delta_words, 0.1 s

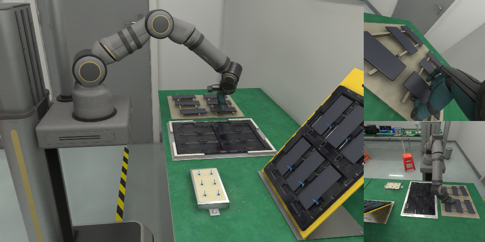R 166 485 1173, 1 100 0, -5 0 100, 32, tips 13 9 91, 13 70 91, 5 37 62. Base. Camera 497, 0 42 91, 100 -1 0

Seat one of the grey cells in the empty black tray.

R left 3 down 3 away 1 tipaway 0 open 1t500500500i500501500m500500500 B500500500
